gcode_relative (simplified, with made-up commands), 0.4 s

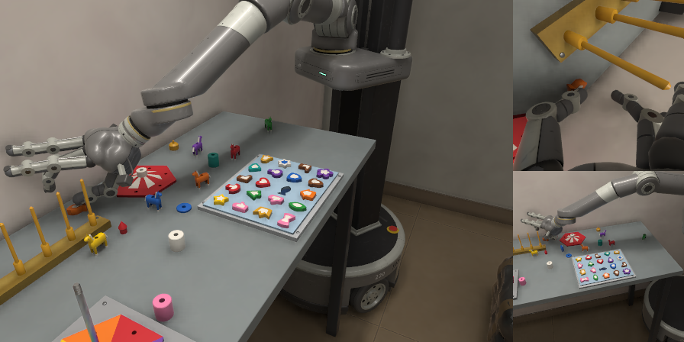R 926 257 858, 75 -25 -61, 65 14 75, 42, tips 0 -32 176, 30 125 157, 0 33 178, -30 123 159. Base. Camera 910 1042 1278, -41 -77 -49, -88 48 -2

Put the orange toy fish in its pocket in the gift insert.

G91 G1 X-16.9 Y11.8 Z-0.2 A3.4 B5.2 C0.5 S47.2
M100 (thumb) 0.0 -2.9 0.0
